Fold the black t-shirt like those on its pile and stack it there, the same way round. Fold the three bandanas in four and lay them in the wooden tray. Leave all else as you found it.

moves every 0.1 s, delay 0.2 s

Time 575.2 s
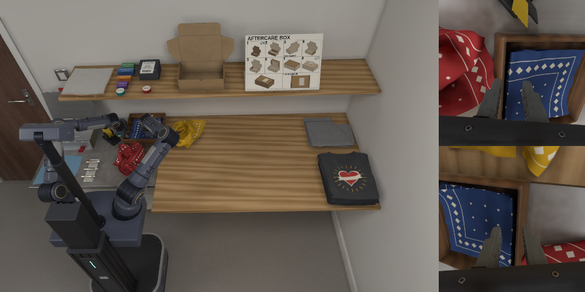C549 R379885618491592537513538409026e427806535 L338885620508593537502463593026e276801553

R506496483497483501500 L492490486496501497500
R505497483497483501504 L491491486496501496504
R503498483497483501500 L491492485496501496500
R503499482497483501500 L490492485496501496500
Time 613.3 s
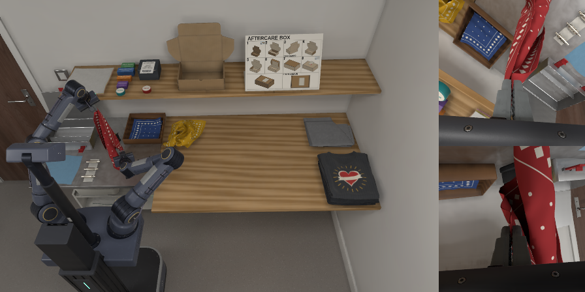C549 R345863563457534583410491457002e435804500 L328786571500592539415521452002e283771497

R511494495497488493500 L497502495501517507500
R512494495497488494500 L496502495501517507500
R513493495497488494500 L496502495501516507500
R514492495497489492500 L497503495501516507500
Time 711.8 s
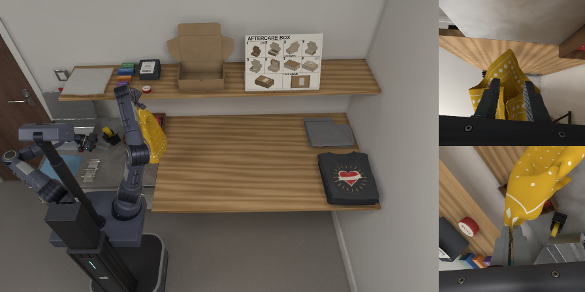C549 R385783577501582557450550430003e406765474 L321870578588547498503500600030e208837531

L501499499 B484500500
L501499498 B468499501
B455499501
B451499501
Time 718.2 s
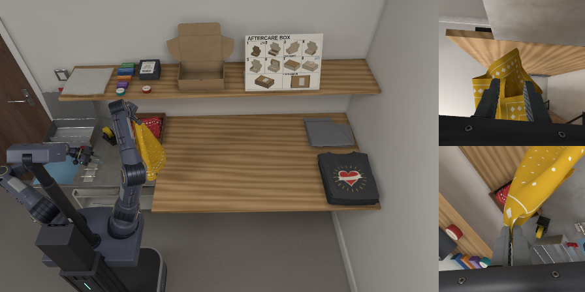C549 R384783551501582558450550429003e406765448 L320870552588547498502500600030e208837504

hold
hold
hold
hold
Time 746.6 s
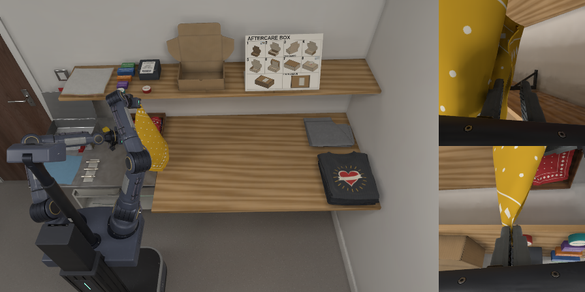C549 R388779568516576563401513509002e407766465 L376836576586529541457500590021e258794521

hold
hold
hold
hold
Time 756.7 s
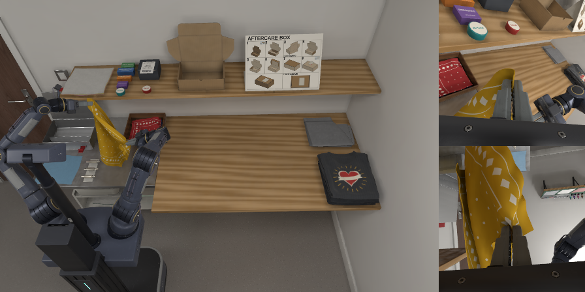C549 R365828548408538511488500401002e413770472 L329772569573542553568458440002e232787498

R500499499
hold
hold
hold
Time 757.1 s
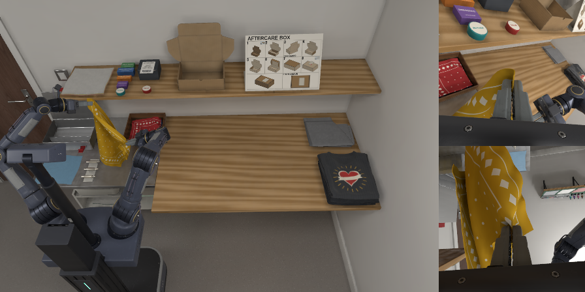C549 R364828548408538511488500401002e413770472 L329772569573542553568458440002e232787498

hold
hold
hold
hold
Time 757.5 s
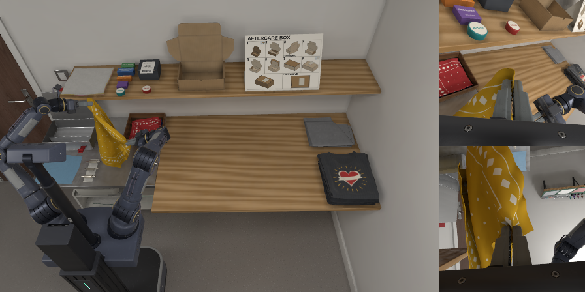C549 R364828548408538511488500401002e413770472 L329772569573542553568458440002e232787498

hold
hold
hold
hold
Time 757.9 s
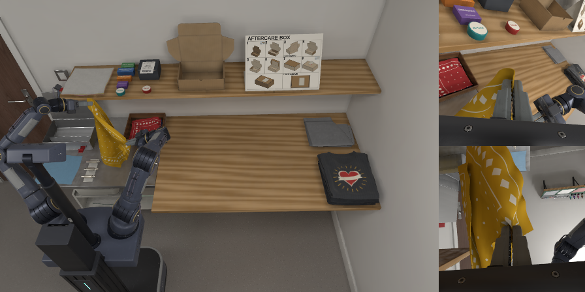C549 R364828548408538511488500401002e413770472 L329772569573542553568458440002e232787498

hold
hold
hold
hold
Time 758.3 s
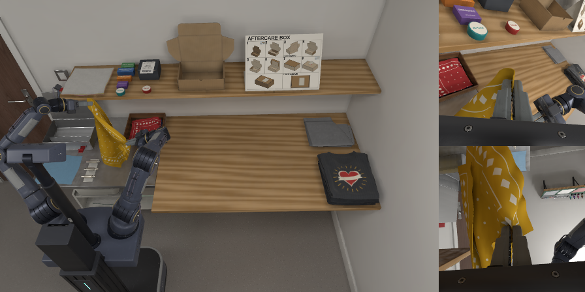C549 R364828548408538511488500401002e413770472 L329772569573542553568458440002e232787498

hold
R500499499500500500510
R500500499500500500517
R501500499
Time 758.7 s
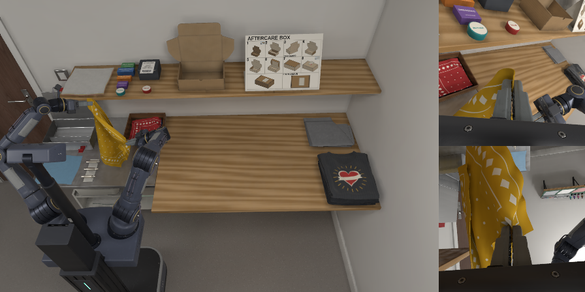C549 R364828548408538511488500401002e413770472 L329772569573542553568458440002e232787498

R503501498500499501524
R507502498
R511503498
R517506497500499501500
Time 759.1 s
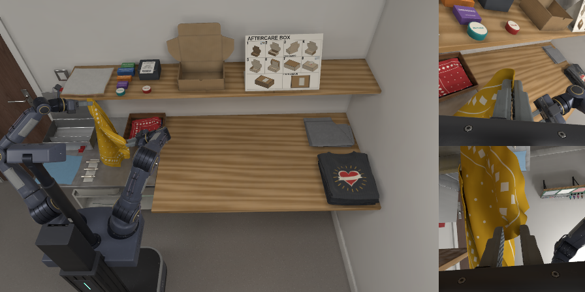C549 R365828548408537510489500401026e413770472 L329772569573542553568458440002e232787498

R520509497
R519512497500499501500
R516512497e510507507
R513513497500499501500
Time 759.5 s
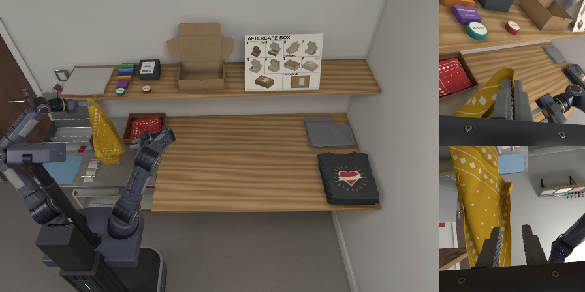C549 R372831547407536509490500401026e415772474 L329772569573542553568458440002e232787498

R511514498
R510515498500499501500
R509517498500499501500
R509518498501499501500
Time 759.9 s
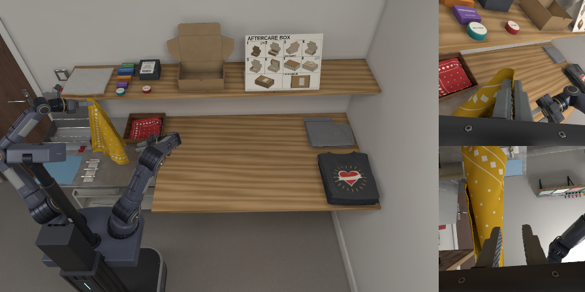C549 R378837546407535508491500400026e418774477 L329772569573542553568458440002e232787498

R508519498501499501500
R507520498500499502500
R505521498
R503519498500499501500
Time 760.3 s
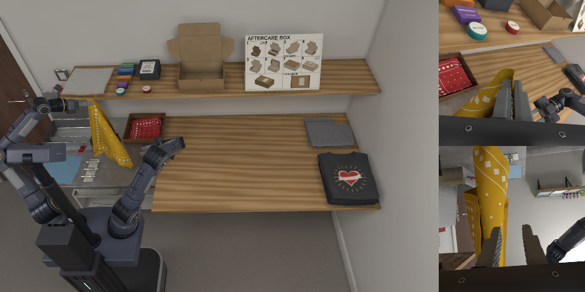C549 R382844546406533507493501400026e422778481 L329772569573543553568458440002e232787498

R502517498
R501513499
R500508499500500500500
R499504499
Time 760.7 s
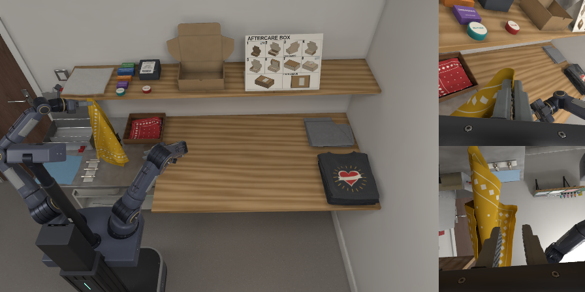C549 R383853545405531506494500400026e425782485 L329772569573543553568458440002e232787498

hold
hold
hold
hold
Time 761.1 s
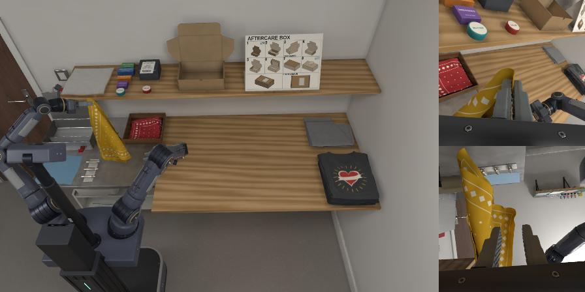C549 R384856545405531506494500400026e426784486 L329772569573543553568458440002e232787498

R500499499
hold
hold
hold
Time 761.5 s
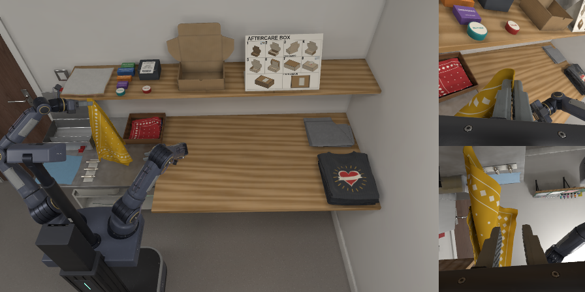C549 R384855545405531506494500400026e426784486 L329772569573543553568458440002e232787498

hold
hold
hold
hold
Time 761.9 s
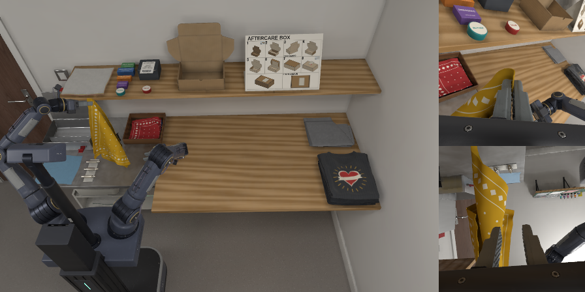C549 R384855545405531506494500400026e426784486 L329772569573543553568458440002e232787498

hold
hold
hold
hold
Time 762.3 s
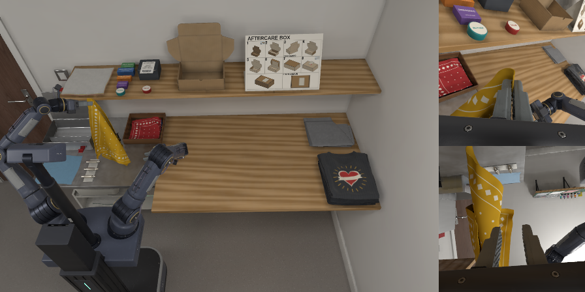C549 R384855545405531506494500400026e426784486 L329772569573543553568458440002e232787498

hold
hold
hold
hold
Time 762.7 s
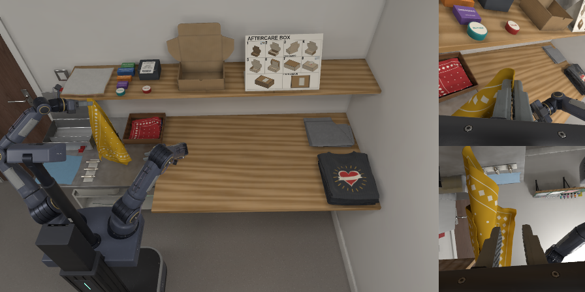C549 R384855545405531506494500400026e426784486 L329772569573543553568458440002e232787498

hold
hold
hold
hold
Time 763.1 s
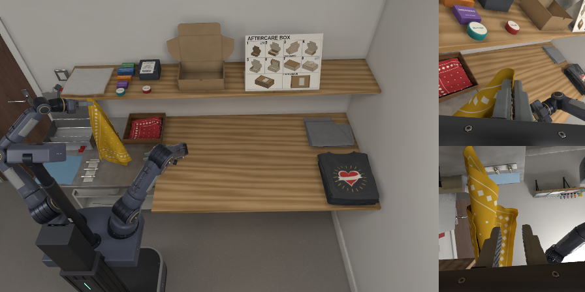C549 R384855545405531506494500400026e426784486 L329772569573543553568458440002e232787498

hold
hold
hold
hold
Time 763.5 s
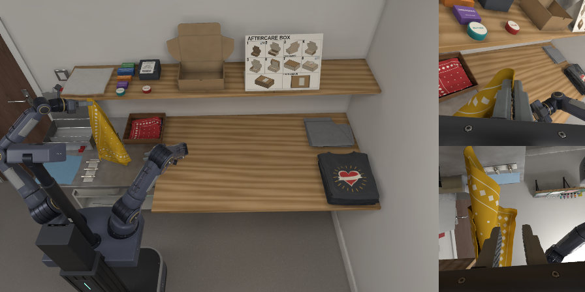C549 R384855545405531506494500400026e426784486 L329772569573543553568458440002e232787498

hold
hold
hold
hold
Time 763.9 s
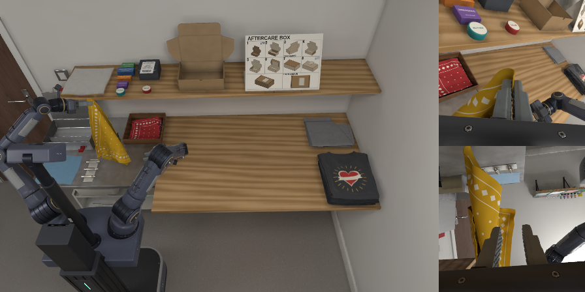C549 R384855545405531506494500400026e426784486 L329772569573543553568458440002e232787498

hold
hold
hold
hold
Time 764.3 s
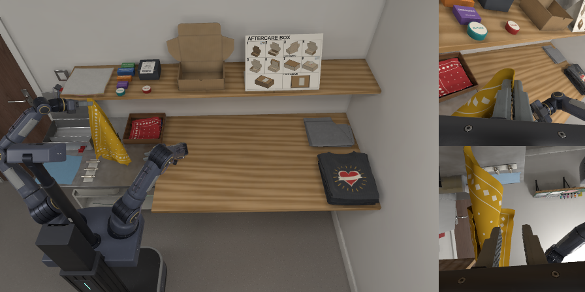C549 R384855545405531506494500400026e426784486 L329772569573543553568458440002e232787498

hold
hold
hold
hold
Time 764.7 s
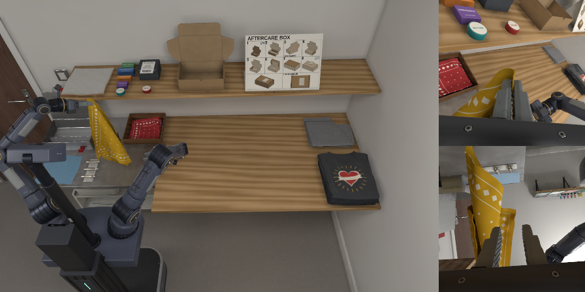C549 R384855545405531506494500400026e426784486 L329772569573543553568458440002e232787498

hold
hold
hold
hold
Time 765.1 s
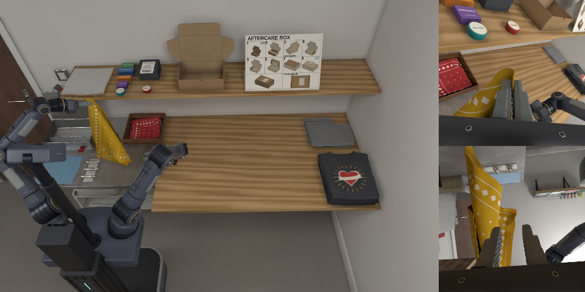C549 R384855545405531506494500400026e426784486 L329772569573543553568458440002e232787498

hold
hold
hold
R499499499 L500499499500499500500
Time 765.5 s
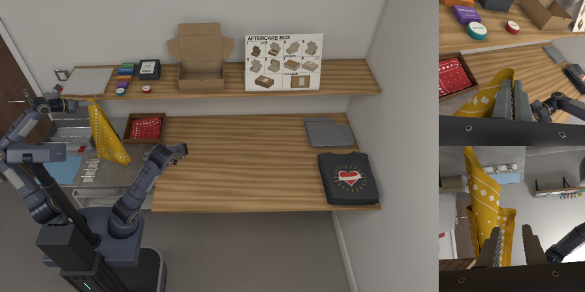C549 R384855545405531506494500400026e426784486 L329772569573543553568458440002e232787498

L500499499500497500500
R498499498500501500500 L500499499501496500500
R498499498500502501500 L500499500501494500500
R498499498501503501500 L501499501500492500500
R497499498501503501500 L502499501500491500500
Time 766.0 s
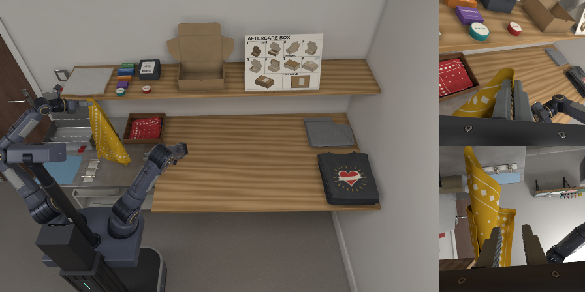C549 R383855545405531506494500400026e426783486 L329772569571542556570458442002e232786497

R497498498500503500500 L502499500500491500500
R497498498500503500500 L501499500501490500500
R496499498500503501500 L501499501501490500500
R496499499500503501500 L502499501500490500500
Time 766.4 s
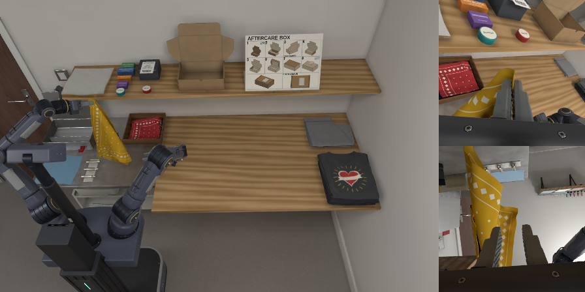C549 R382855545405530510489500401026e425782485 L330772570564543564577458452002e235781492

R497499499500503500500 L502499501500490500500
R497499498500503500500 L501499500500491501500
R497499498500503501500 L501499500500491500500
R496499499501503501500 L501499501500490500500
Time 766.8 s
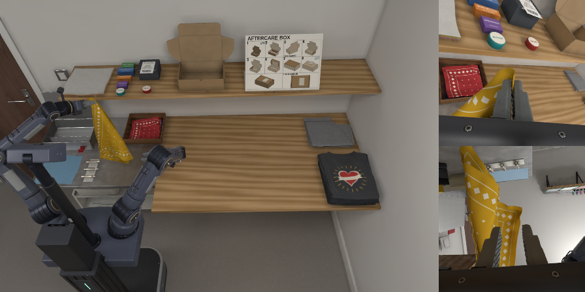C549 R381855545405529514485500401026e425781483 L331772571555542572582458462002e239775487

R496498499501503500500 L501500501500490500500
R496498498500503500500 L501499500500490500500
R496499499500503500500 L501499501500490500500
R497499499500503501500 L502499501500491500500
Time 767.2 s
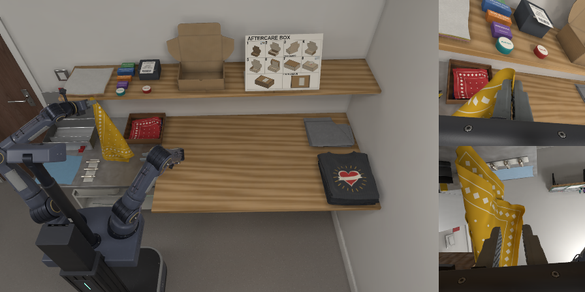C549 R380855545406528519480501402026e425780482 L332772572543543580587458475002e244772485

R497499499500503501500 L502500501500491500500
R496499498500503500500 L501499501500490500500
R495498498500503500500 L501499501500490500500
R496498499500504500500 L501499500501490500500
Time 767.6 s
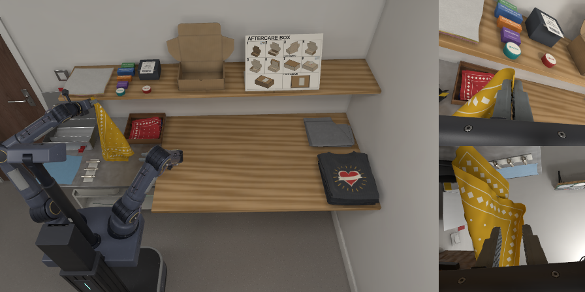C549 R378855545407527523476500403026e424779480 L333772573532543585590458487002e250771487

R496499499500504500500 L502500501501490500500
R496499498501503500500 L502499501500490500500
R496499499501503500500 L501500501500491500500
R496499499500504500500 L501499500500491500500
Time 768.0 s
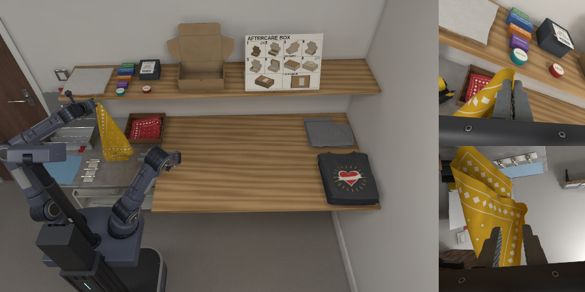C549 R377854544408527528471500404026e423778479 L334772574519542589591458501002e256770489

R495498499500504500500 L501499500500490500500
R495498499500503500500 L501499501500490500500
R495498499500503501500 L501500501500490500500
R495499499500504501500 L501500501500490500500e518504511
